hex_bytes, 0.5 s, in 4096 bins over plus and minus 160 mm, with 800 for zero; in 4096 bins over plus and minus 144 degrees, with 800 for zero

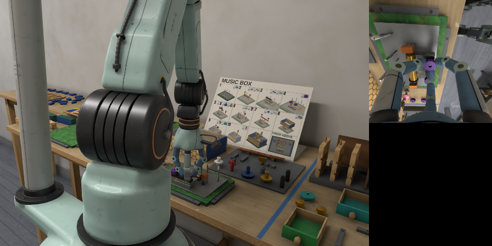R 15 405 773, -1 100 0, -90 -1 -43, 20, tips 0 -19 146, 16 9 146, -14 9 146. Base. Camera 466, 0 30 95, 100 -1 0

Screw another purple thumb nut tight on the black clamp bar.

7ED7F77FF8037FEB7EF8F8008427DB7B17D27BD84A7D07C8800800800
